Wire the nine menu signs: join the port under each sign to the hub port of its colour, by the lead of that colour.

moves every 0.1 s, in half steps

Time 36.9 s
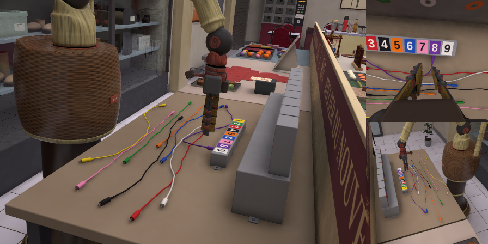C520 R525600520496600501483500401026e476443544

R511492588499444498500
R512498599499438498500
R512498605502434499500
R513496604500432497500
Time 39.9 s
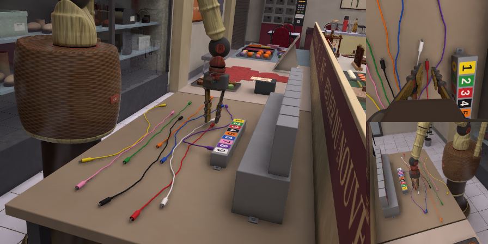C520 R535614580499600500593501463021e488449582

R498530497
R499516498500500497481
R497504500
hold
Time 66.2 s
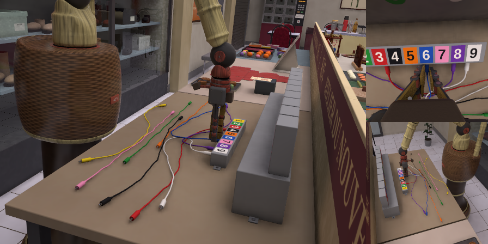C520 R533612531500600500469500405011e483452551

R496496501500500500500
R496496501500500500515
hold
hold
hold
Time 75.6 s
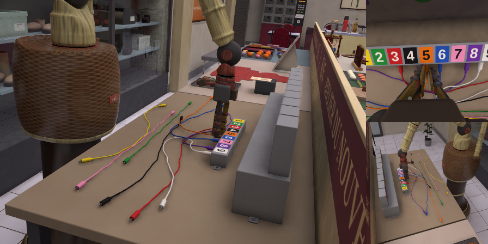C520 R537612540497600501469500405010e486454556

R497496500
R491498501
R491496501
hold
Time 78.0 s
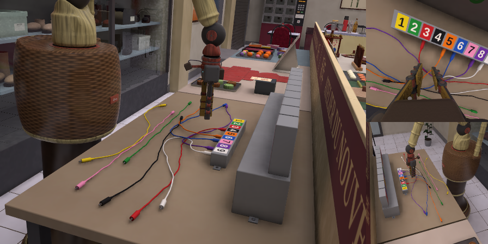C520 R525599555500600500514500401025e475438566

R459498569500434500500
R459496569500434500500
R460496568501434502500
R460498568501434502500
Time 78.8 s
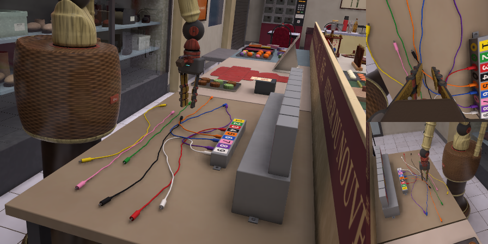C520 R509599585500600500590500456025e470432585

R468514555500446500500
R475530540501458502500
R485542523503476500500
R493540510502490499500
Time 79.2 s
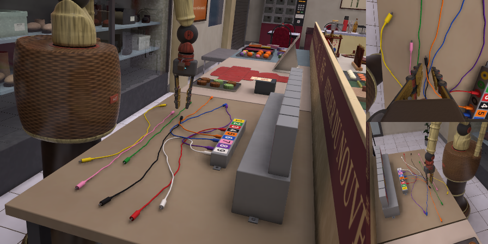C520 R504605595500600500599500485025e472436591

R494524502
R497506500
hold
hold
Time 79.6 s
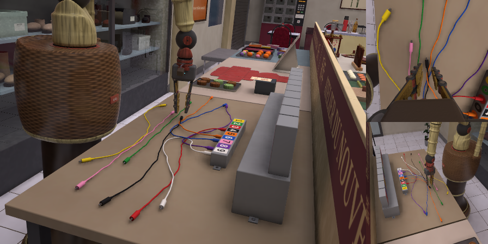C520 R504609595500600500599500487025e474439592

R499498498
hold
R499500498500500500490
R497506500500498500500
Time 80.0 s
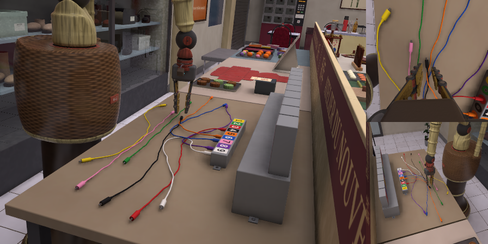C520 R504609595500600500599500486025e474439592

R496516501
R494528499500496500500
R496530498
R496522498
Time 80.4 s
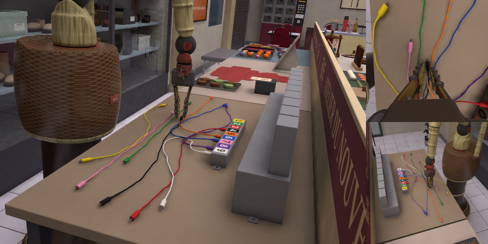C520 R504615595500600500599500489015e477444592

R497512500
R497506500
R497502500
hold
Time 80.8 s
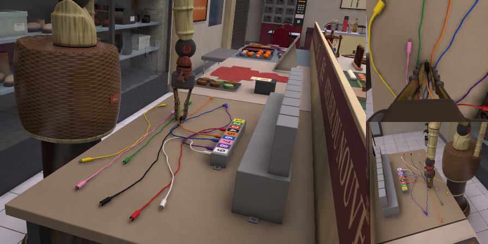C520 R504617595500600500599500489015e478446593

hold
hold
R499500498500500500484
hold
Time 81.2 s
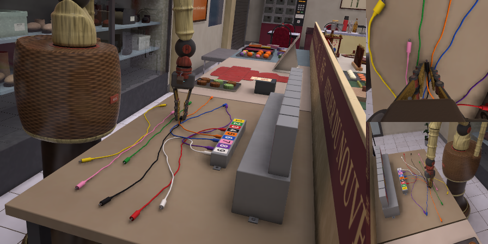C520 R504617595500600500599500489015e478446593

R497500500
hold
hold
hold
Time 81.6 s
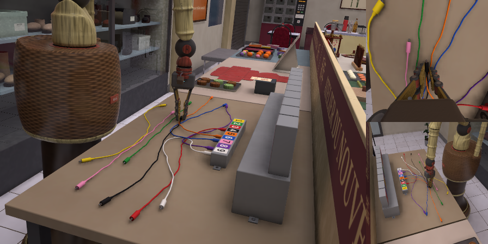C520 R504617595500600500599500489011e478446593

hold
hold
R494500499
hold
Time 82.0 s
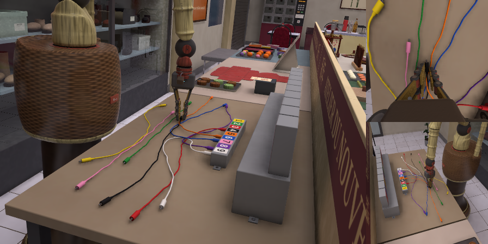C520 R504617595500600500599500489010e478446593

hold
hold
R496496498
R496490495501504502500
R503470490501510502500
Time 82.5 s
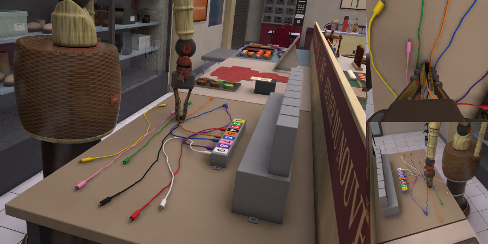C520 R504616595500600500599500487010e478446592

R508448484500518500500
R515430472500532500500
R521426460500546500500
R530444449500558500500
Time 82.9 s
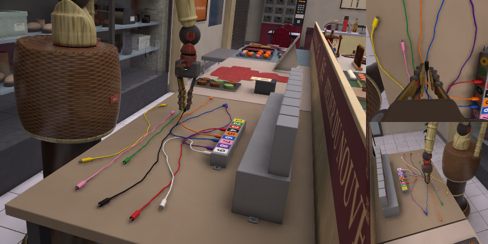C520 R508603588500600500592500461012e472436587

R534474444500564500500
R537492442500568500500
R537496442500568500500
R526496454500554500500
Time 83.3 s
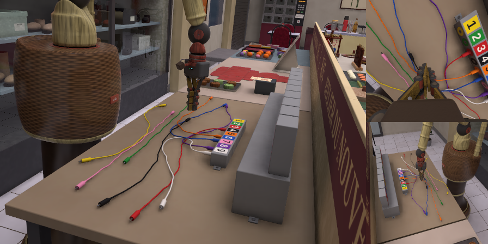C520 R516601576500600501563501422000e473435579

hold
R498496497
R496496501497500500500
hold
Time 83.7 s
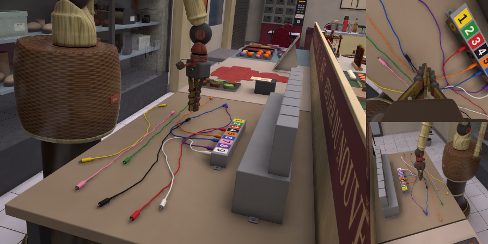C520 R516601575500600500558500418000e474436578

hold
R499498498500500500526
hold
hold
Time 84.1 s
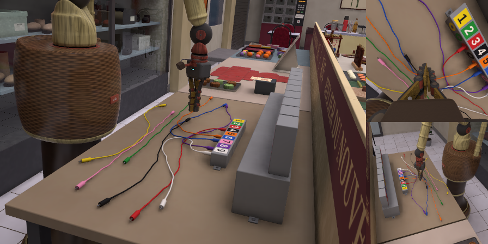C520 R517601575500600500558500418000e474436578

hold
hold
hold
hold
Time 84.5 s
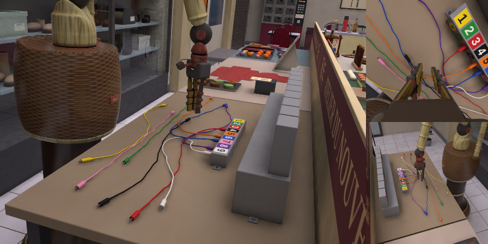C520 R516601575500600500558500418026e474436578

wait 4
R496496498
hold
hold
hold
R496496501500498500500
R495498504500496500500
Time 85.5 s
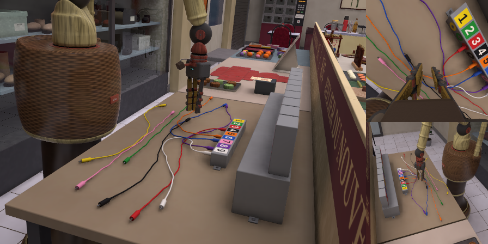C520 R516601575500600500558500419026e474436578

R492500513500488500500
R489504525502480499500
R482506540502468499500
R479508550500458500500
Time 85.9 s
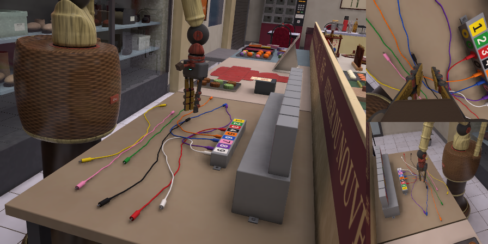C520 R514603582500600500572500431026e474436581

R477510554500454500500
R477514551500456500500
R482518537502468499500
R490522520502480499500
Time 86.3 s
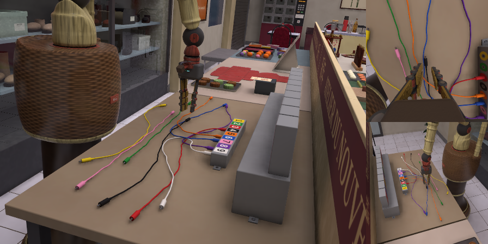C520 R510607591500600500588500453026e474438589

R495518506
R497510502
hold
hold
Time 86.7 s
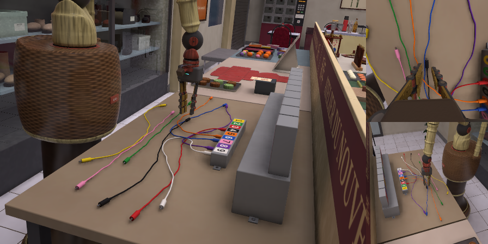C520 R510609592500600500589500455026e476440589

hold
R498502497500500500490
R498510497500502500500
R496524498500506500500
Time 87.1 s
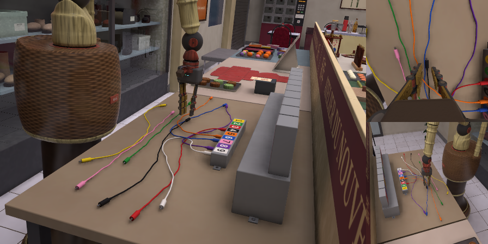C520 R510611592500600500589500454025e477441589

R497532500500506500500
R497528500
R499516498
R496508498
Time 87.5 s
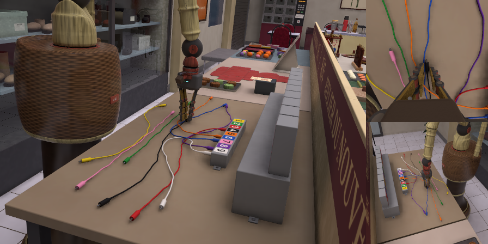C520 R510617592500600500588500452016e480446590

R496504498
R499500498
hold
hold
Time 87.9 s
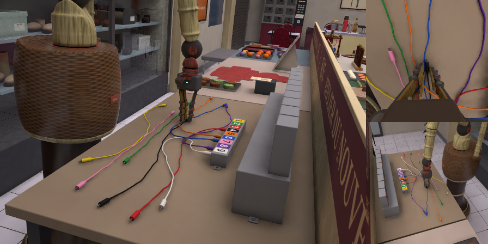C520 R510617592500600500588500452016e480447590

R497498500500500500484
hold
R497500500
hold
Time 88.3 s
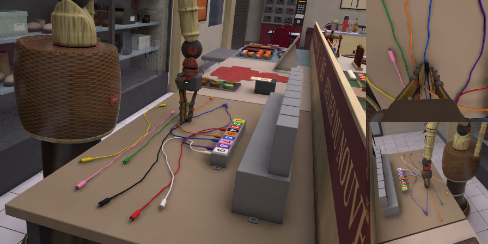C520 R509618592499600500588500453013e480447590

hold
hold
hold
hold
